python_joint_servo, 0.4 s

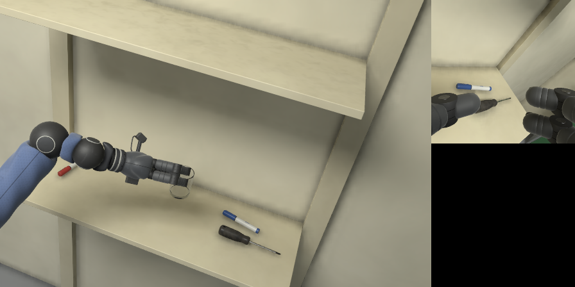R joints 51 2 45 116 71 -17 -20, 501 -888 234, -15 -93 -34, -85 -6 53, 47, tips 0 -37 166, 15 32 160, -15 32 160. Torso joints 681. Camera -308 -455 940, 71 -46 -53, -44 -88 17
arm.servo_j([0.889, 0.035, 0.788, 2.018, 1.242, -0.295, -0.341])
arm.gripper.move(0.047)
arm.move_thumb(0.000, -0.037, 0.166)
arm.move_index(0.015, 0.032, 0.160)
arm.move_middle(-0.015, 0.032, 0.160)
torso.move(0.681)

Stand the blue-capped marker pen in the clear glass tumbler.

arm.servo_j([1.089, 0.078, 0.954, 1.842, 1.266, -0.251, -0.837])
arm.move_thumb(0.000, -0.035, 0.159)
arm.move_index(0.015, 0.034, 0.160)
arm.move_middle(-0.015, 0.034, 0.160)
torso.move(0.680)
